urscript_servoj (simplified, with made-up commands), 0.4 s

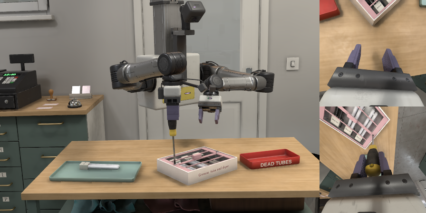R joints 103 41 -91 48 -87 102 -44, 657 -444 220, -1 0 -100, 78 -62 0, 31. L joints 87 11 -86 107 -123 66 51, 483 -138 126, 41 -50 -76, -77 -64 1, 56. Torso joints 250. Base. Camera 1667 -1161 496, -82 54 -19, 55 83 -3
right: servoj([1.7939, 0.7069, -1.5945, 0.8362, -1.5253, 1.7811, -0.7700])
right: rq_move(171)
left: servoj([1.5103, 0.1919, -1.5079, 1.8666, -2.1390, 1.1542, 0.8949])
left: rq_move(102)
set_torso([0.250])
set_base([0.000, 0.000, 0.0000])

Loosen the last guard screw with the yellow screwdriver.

right: servoj([1.7875, 0.7123, -1.5885, 0.8422, -1.5284, 1.7680, -1.6543])
right: rq_move(197)
left: servoj([1.5102, 0.1930, -1.5081, 1.8682, -2.1388, 1.1547, 0.8952])
set_base([0.000, 0.000, 0.0001])
